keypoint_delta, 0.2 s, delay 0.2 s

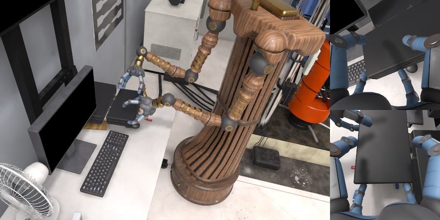R -116 1188 1484, -19 72 -67, -63 43 64, 168, tips 0 -94 179, 95 0 179, 1 93 179, -96 0 179. L -92 1194 1278, -78 59 20, 4 -28 96, 135, tips 0 69 179, 69 0 179, 0 -86 179, -70 0 179. Camera 1407, 7 67 74, 99 -10 0

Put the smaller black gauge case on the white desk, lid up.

R527515399488493505507490478t500500500i500500500m512476501r524477500 L524513424500497489498494519t500500500i500500500m495559489r505499501
